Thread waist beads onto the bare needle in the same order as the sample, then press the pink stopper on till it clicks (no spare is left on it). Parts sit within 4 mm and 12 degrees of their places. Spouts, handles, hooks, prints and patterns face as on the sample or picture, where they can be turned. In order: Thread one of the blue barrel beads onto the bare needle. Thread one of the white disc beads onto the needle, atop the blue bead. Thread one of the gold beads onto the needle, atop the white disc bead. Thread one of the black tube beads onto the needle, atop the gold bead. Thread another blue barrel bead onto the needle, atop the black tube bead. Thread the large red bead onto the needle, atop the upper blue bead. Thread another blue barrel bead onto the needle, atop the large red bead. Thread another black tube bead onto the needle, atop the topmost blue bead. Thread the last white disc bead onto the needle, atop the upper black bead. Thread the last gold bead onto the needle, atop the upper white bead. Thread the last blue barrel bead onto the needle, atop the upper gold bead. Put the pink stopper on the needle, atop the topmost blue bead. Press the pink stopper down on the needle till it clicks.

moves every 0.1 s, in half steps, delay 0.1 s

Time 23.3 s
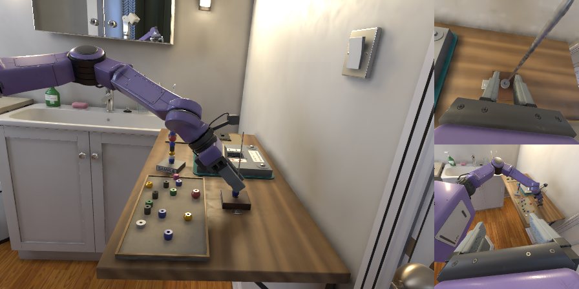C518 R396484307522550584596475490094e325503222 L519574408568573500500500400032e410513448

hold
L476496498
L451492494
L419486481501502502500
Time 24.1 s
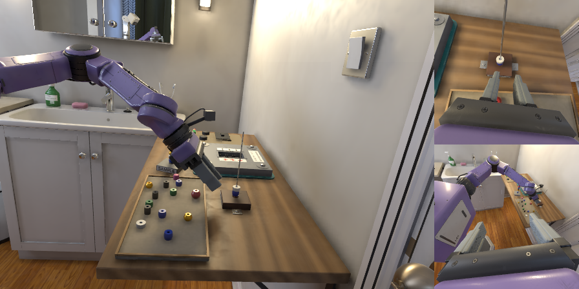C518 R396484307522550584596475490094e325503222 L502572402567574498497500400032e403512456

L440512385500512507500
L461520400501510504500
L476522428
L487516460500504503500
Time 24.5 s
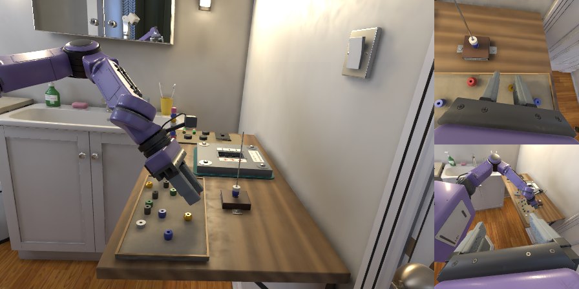C518 R396484306522550584596475490094e325503222 L493574385565576494491500400032e406509452

hold
hold
hold
hold
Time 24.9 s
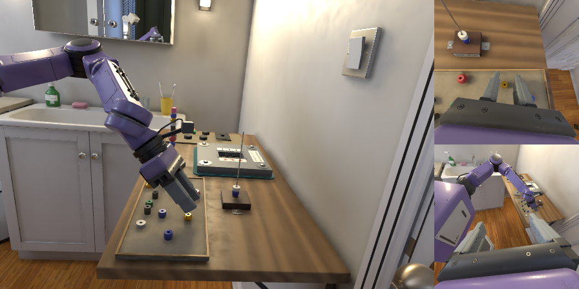C518 R396484307522550583596475490094e325503222 L492575382564577493489500401032e408509449

L500522500
L498540501
L498544501
L500534500
hold
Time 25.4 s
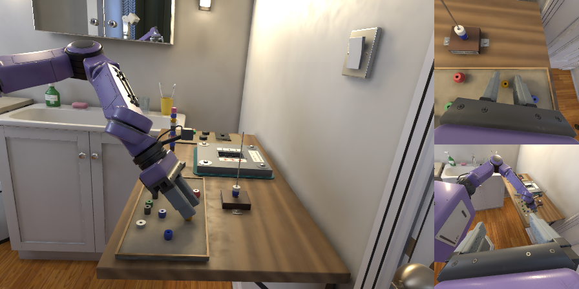C518 R396484307522550584596475490094e325503222 L491580382564577493489500401032e409510449

L500508500502500499500
hold
L500500500500500500481
hold
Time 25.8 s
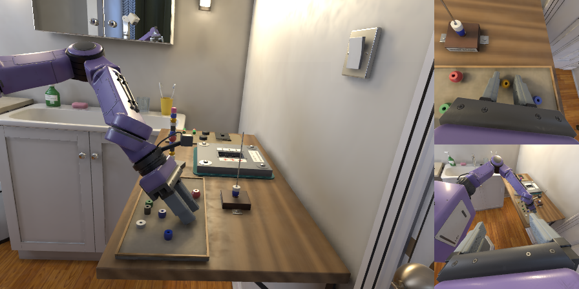C518 R396484307522550584596475490094e325503222 L492582382564577493489500401032e409511448

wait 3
L500500500500500500495
hold
hold
L500476500
L502448503
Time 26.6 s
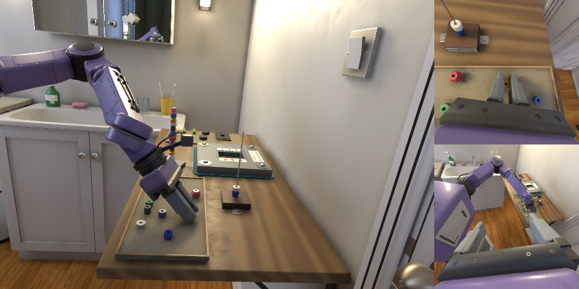C518 R396484307522550584596475490094e325503222 L492582382564577493489500401016e409511448

L509412508500498500500
L517386517500494500500
L527372527500492500500
L536370535500492500500
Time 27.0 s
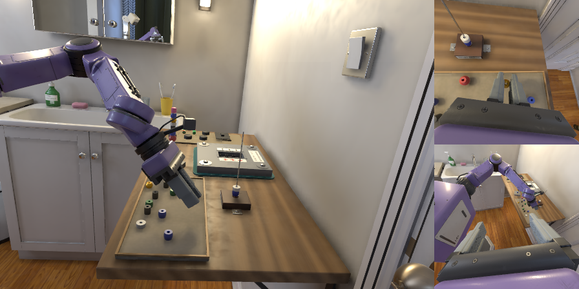C518 R396484307522550584596475490094e325503222 L493571383564577494490500400016e407507450

L545374544500492500500
L554380552502492499500
L562390561502492499500
L571400569500492500500
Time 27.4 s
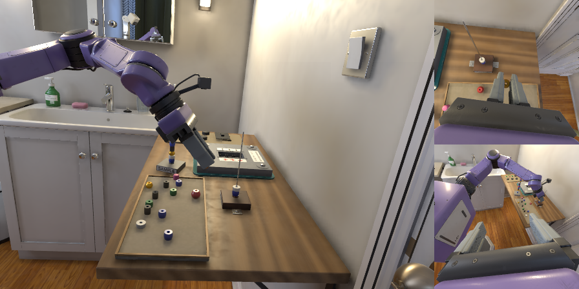C518 R396484307522550584596475490094e325503222 L499551389564577497495500400016e405502450

L581418579500492500500
L586440583
L574466572
L555484554500496497500
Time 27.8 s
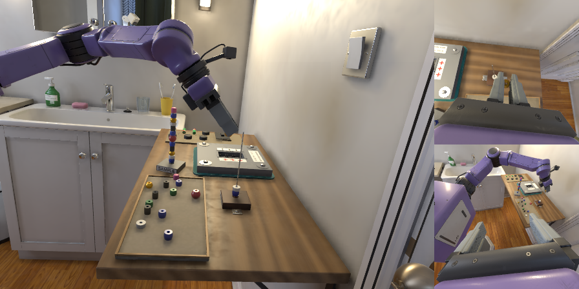C518 R396484307522550584596475490094e325503222 L511537401564577499499500400016e406499447

L531496532500498497500
hold
hold
hold
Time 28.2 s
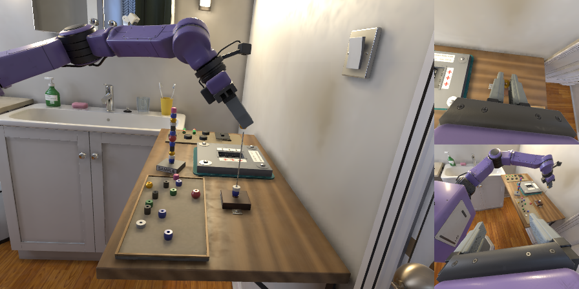C518 R396484307522550584596475490094e325503222 L518535408564576500500500400016e408500445

L500500500
hold
L500502500
L500508500
L500518500
L500528500
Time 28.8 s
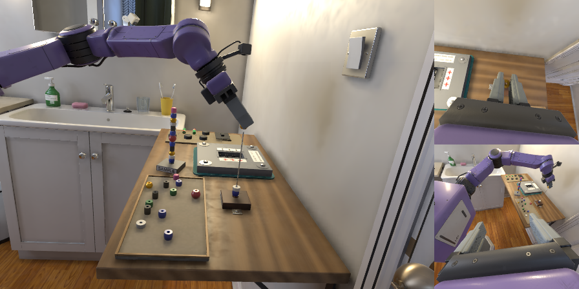C518 R396484307522550584596475490094e325503222 L518535408565576500500500400016e408500445

L500546500
L500572500
L497594500
L497606500
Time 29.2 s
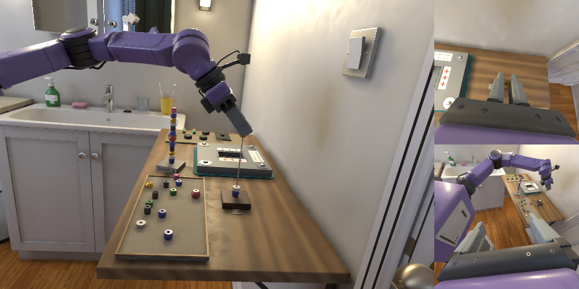C518 R396484307522550584596475490094e325503222 L519541408565576500500500400016e408502446

L497610500
L498610501
L500604500
L499592498
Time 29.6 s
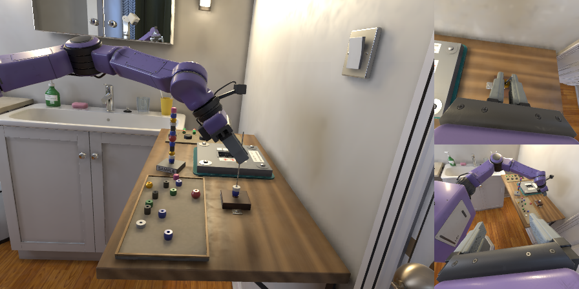C518 R396484307522550584596475490094e325503222 L518559408565576500500500400016e409508447

L499570498
L499544498
L500522500500500500514
hold
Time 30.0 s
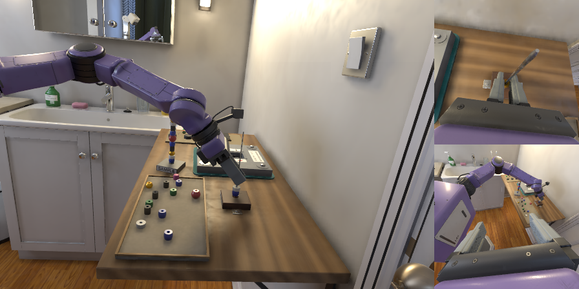C518 R396484307522550583596475490094e325503222 L519571408564576500500500400016e411512447

hold
hold
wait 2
L478498501
L456496501
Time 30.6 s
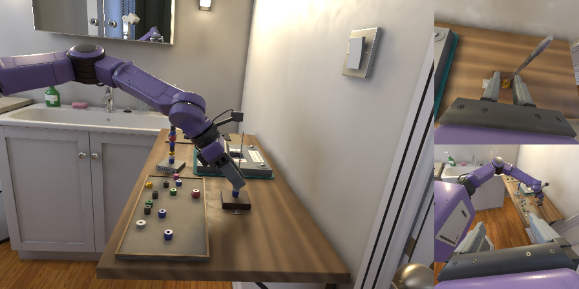C518 R396484307522550584596475490094e325503222 L519573408564576500500500400030e411512447

L425494506500498503500
L403494510
L388494513499496506500
L381496518499496508500
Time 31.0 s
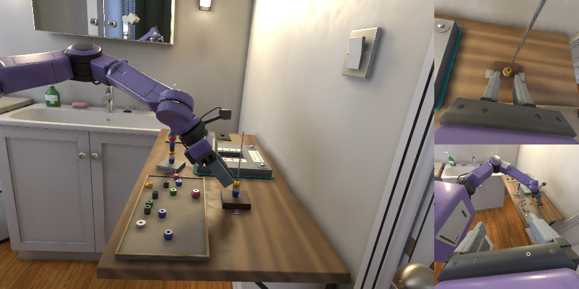C518 R396484306522550584596475490094e325503222 L509572409564577501501500400030e405512453

L379498522500494510500
L381502528500494510500
L384510531500494510500
L391518534500496510500
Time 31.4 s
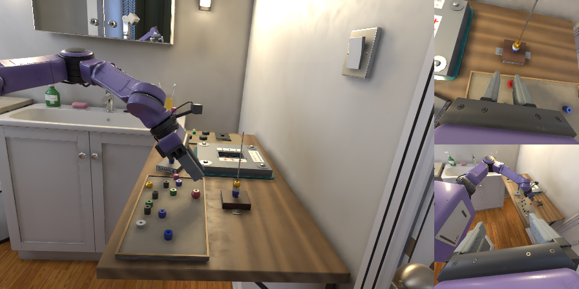C518 R396484307522550584596475490094e326503222 L490571412561579502503500400030e394516465

L413524530499496508500
L438522521
L467516512
hold
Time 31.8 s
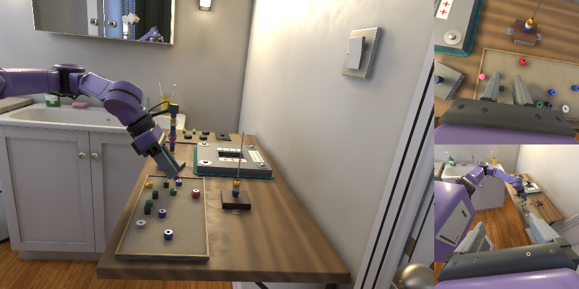C518 R396484307522550584596475490094e326503222 L475574417558582503505499400030e382528472

hold
L498502501501500502500
hold
hold
L497522500
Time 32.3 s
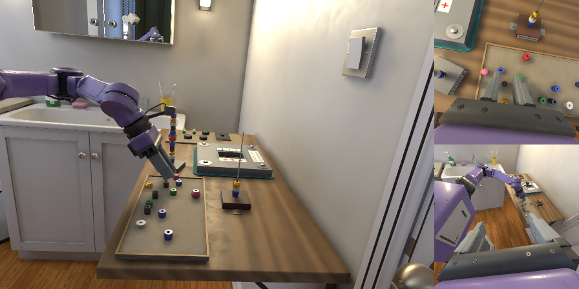C518 R396484307522550584596475490094e325503222 L473575417557582503506500400030e381530473

L497540500
L497546500
L498534501
L500520500
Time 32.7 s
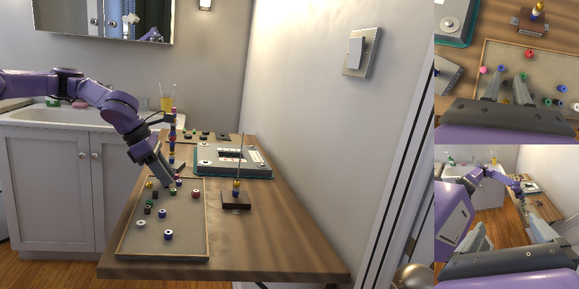C518 R396484307522550584596475490094e325503222 L473580417557582503506500400030e381530473

L500508500
hold
L500500500500500500480
hold
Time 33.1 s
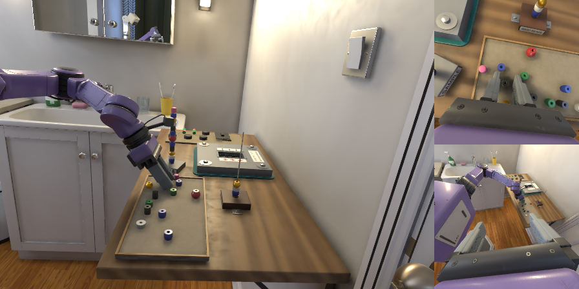C518 R396484307522550584596475490094e325503222 L473582417557582503506500400029e381530473

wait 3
L500500500500500500495
hold
hold
L502478499
L504452499
L515420496
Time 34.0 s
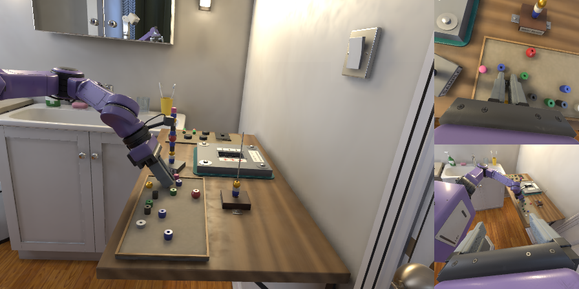C518 R396484307522550584596475490094e325503222 L473580417557582503506500400014e381530473

L528398494500502500500
L543386491
L555384487500504500500
L566388486500504500500
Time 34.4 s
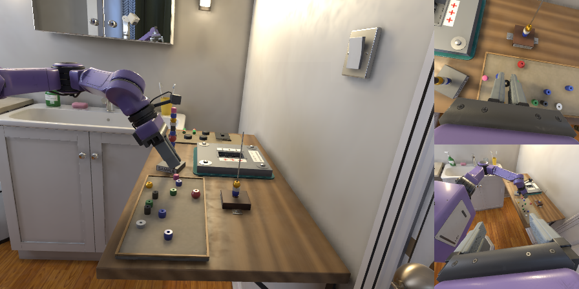C518 R396484307522550584596475490094e325503222 L478565417557582503505500400014e384526472

L574392482e552422456
L584400483500504500500e556428448
L592406479e558430440
L599416476499504498500
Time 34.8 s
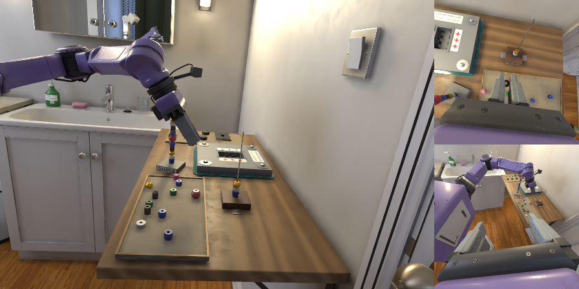C518 R396484307522550583596475490094e325503222 L490548414556583502503500400014e392513466

R500500500 L605426474500504497500
L613442474500504497500
L615458474
L597476480
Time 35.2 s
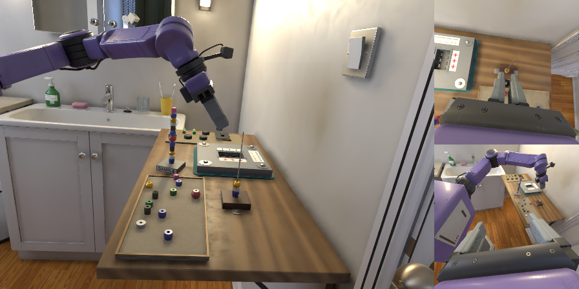C518 R396484307522550583596475489094e325503222 L507537410556583501501500400014e402503453

L571490485
L540498493
L519500499
hold
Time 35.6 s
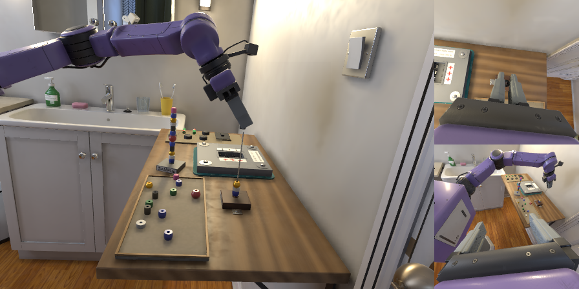C518 R396484306522550584596475489094e325503222 L518535408557582500500500400014e410501441

hold
hold
L500506503500502500500
L500512503
L498522501
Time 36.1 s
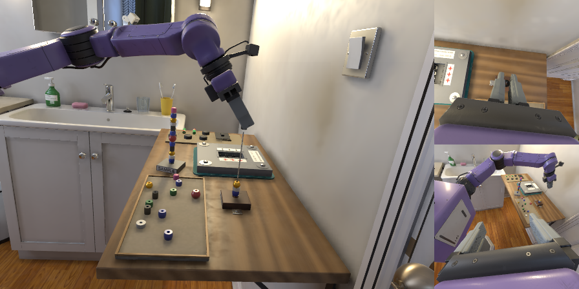C518 R396484306522550584596475490094e325503222 L519536408557582500500500400014e411501441

L500534500
L499556498
L498576501
L498590501
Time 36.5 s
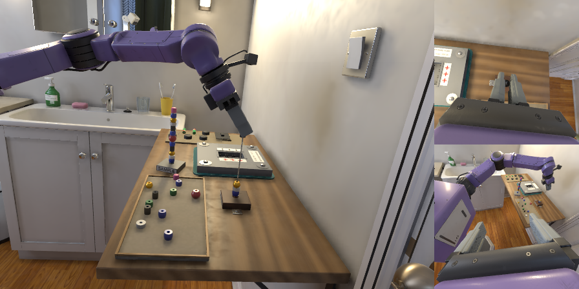C518 R396484306522550584596475490094e325503222 L519543408557582500500500400014e411504443

L498598501
L497598500
L498598501
L497588500
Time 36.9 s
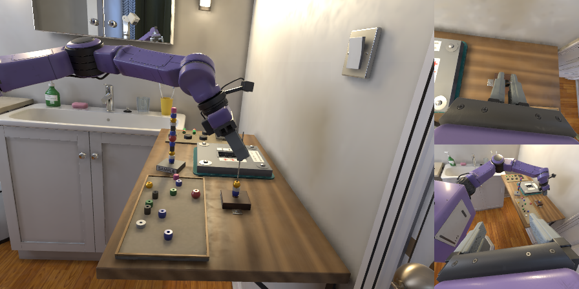C518 R396484307522550584596475490094e325503222 L518557408557582500500500400014e411508444

L498576501
L500552500
L500530500500500500516
hold
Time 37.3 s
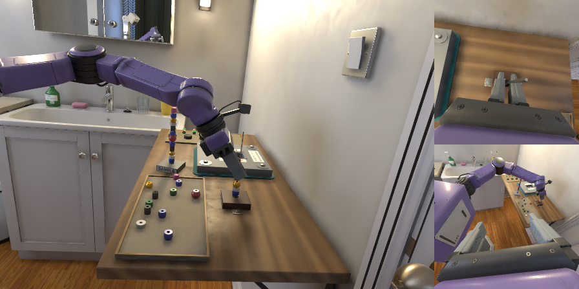C518 R396484307522550584596475490094e325503222 L518569408557582500500500400014e412512445

hold
hold
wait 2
L477500502
L450500502
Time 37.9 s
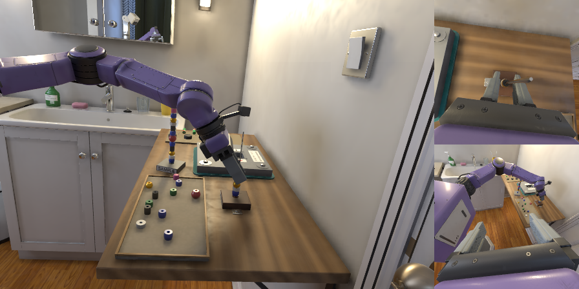C518 R396484307522550584596475490094e325503222 L518569408557582500500500400030e412512445

L416500510498498501500
L390498516500494503500
L377502529500492503500
L374506538500492503500
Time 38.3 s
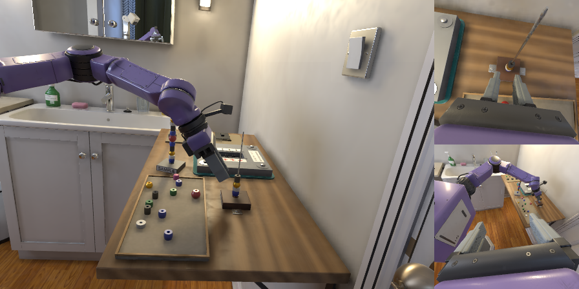C518 R396484307522550584596475490094e325503222 L505569410557582501501500400030e406512453

L379518552500492503500
L390528559500492503500
L415532553
L444530539500494503500
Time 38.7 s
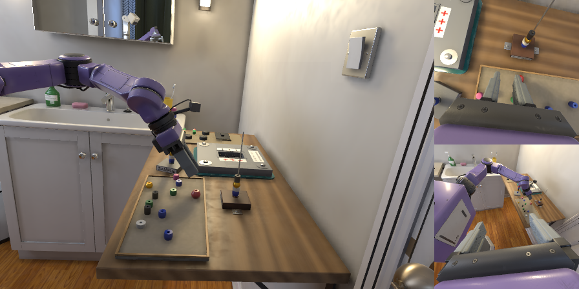C518 R396484307522550584596475490094e325503222 L487572418556583503505500400030e392519467

L469522523
hold
hold
hold
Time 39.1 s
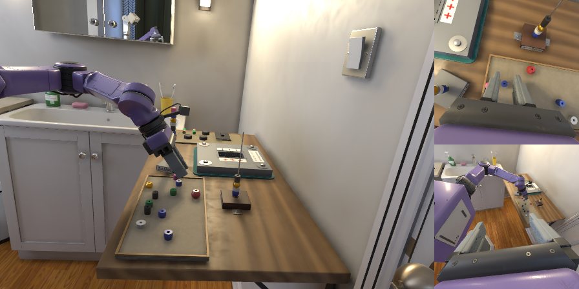C518 R396484307522550584596475490094e325503222 L481575422555583504507500400030e385525471

hold
hold
L500520500
L500540500
L498544501
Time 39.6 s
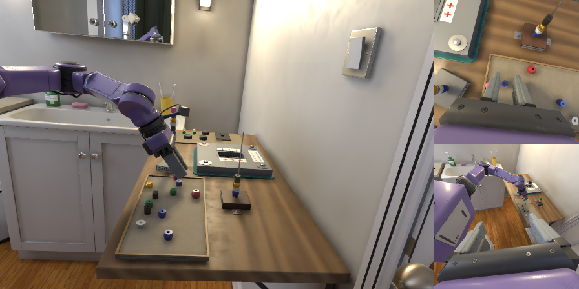C518 R396484307522550584596475490094e325503222 L481577422555583504508500400030e385525471

L498534501
hold
L499508498
hold
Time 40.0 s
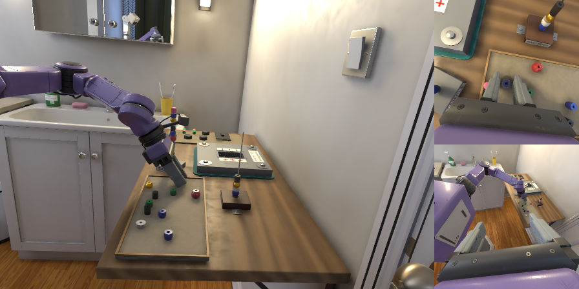C518 R396484307522550584596475490094e325503222 L481582422555583504508500400030e385526471

L500500500500502500482
L500500500
hold
hold
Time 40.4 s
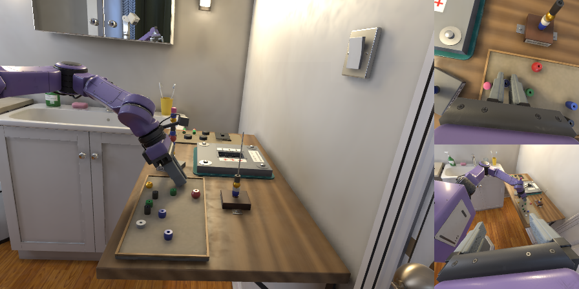C518 R396484307522550584596475490094e325503222 L481582422555583504507500400016e385526471

hold
L500500500500500500495
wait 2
L502476499
L505448496
L515410494
L524386489500502500500
